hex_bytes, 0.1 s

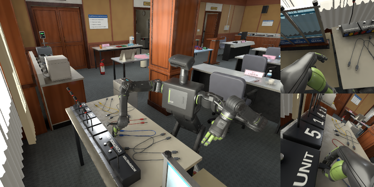R -200 799 1022, -17 99 1, -33 -6 94, 9, tips 14 35 124, 24 59 126, 6 58 125, -10 43 56, -22 42 51. L 370 564 719, -6 87 48, 59 -36 72, 96, tips 15 12 123, 23 -106 124, 6 -106 125, -10 -40 66, -21 -39 60. Base. Camera 1642, 0 40 91, 100 0 0

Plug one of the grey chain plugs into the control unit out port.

7AC8167F6800800800FFF8008008008008008008008008008008008008008008008027FB8007FB7FC7FD000800800800800800800800800800800800800800800800800800800
